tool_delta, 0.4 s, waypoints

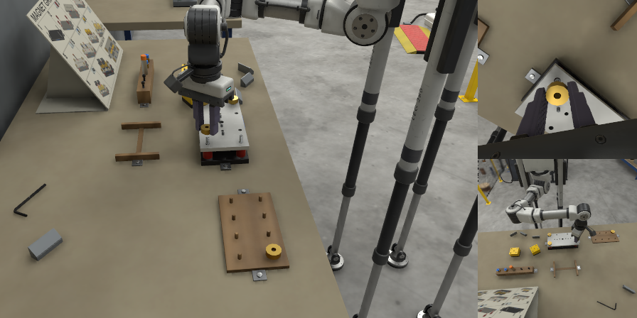R -61 513 839, 1 100 0, -86 1 51, 27. Base. Camera 608, 1 58 81, 100 -2 0

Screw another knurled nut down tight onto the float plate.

R500500521500500500473 B500500500
